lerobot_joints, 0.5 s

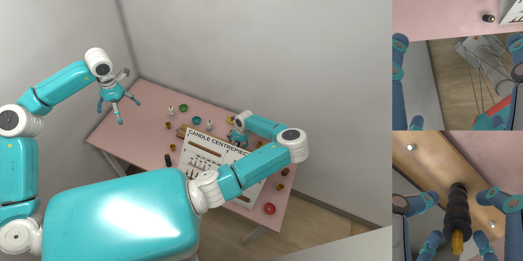R joints 46 97 -75 105 92 -57 148, 342 -529 120, 1 1 -100, -63 -78 -1, 58, tips 0 -36 123, 36 0 123, 0 36 123, -36 0 123. L joints 117 23 -69 67 -66 104 -16, 419 -23 485, 0 0 -100, 0 -100 0, 126, tips 0 73 123, 73 0 123, 0 -73 123, -73 0 123. Torso joints 546. Base. Camera -189 -175 1177, 53 -13 -84, -24 -97 0
{"right_j1.pos": 45.9, "right_j2.pos": 96.9, "right_j3.pos": -75.2, "right_j4.pos": 105.3, "right_j5.pos": 92.4, "right_j6.pos": -56.9, "right_j7.pos": 148.2, "right_grip.pos": 46, "right_thumb_x.pos": 0.0, "right_thumb_y.pos": -35.8, "right_thumb_z.pos": 123.1, "right_index_x.pos": 35.7, "right_index_y.pos": 0.0, "right_index_z.pos": 123.0, "right_middle_x.pos": 0.0, "right_middle_y.pos": 35.8, "right_middle_z.pos": 123.2, "right_ring_x.pos": -35.5, "right_ring_y.pos": 0.0, "right_ring_z.pos": 123.5, "left_j1.pos": 117.1, "left_j2.pos": 23.2, "left_j3.pos": -69.3, "left_j4.pos": 67.3, "left_j5.pos": -65.9, "left_j6.pos": 103.9, "left_j7.pos": -16.5, "left_grip.pos": 100, "left_thumb_x.pos": 0.0, "left_thumb_y.pos": 72.7, "left_thumb_z.pos": 123.1, "left_index_x.pos": 72.8, "left_index_y.pos": 0.0, "left_index_z.pos": 123.1, "left_middle_x.pos": 0.0, "left_middle_y.pos": -72.8, "left_middle_z.pos": 123.1, "left_ring_x.pos": -72.8, "left_ring_y.pos": 0.0, "left_ring_z.pos": 123.1, "t1.pos": 546.4, "forward.pos": 0.0, "left.pos": 0.0, "turn_left.pos": 0.0}

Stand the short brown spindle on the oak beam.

{"right_j1.pos": 46.9, "right_j2.pos": 106.2, "right_j3.pos": -72.6, "right_j4.pos": 110.7, "right_j5.pos": 98.1, "right_j6.pos": -59.8, "right_j7.pos": 136.4, "right_grip.pos": 47, "right_thumb_x.pos": 0.0, "right_thumb_y.pos": -35.9, "right_thumb_z.pos": 123.1, "right_index_x.pos": 35.9, "right_index_y.pos": 0.0, "right_index_z.pos": 123.0, "right_middle_x.pos": 0.0, "right_middle_y.pos": 36.2, "right_middle_z.pos": 123.3, "right_ring_x.pos": -35.9, "right_ring_y.pos": 0.0, "right_ring_z.pos": 123.5, "left_j1.pos": 117.1, "left_j2.pos": 23.2, "left_j3.pos": -69.3, "left_j4.pos": 67.2, "left_j5.pos": -65.9, "left_j6.pos": 104.0, "left_j7.pos": -16.5, "left_grip.pos": 100, "left_thumb_x.pos": 0.0, "left_thumb_y.pos": 72.7, "left_thumb_z.pos": 123.1, "left_index_x.pos": 72.8, "left_index_y.pos": 0.0, "left_index_z.pos": 123.1, "left_middle_x.pos": 0.0, "left_middle_y.pos": -72.8, "left_middle_z.pos": 123.1, "left_ring_x.pos": -72.8, "left_ring_y.pos": 0.0, "left_ring_z.pos": 123.1, "t1.pos": 546.4, "forward.pos": -0.3, "left.pos": 0.0, "turn_left.pos": 0.0}
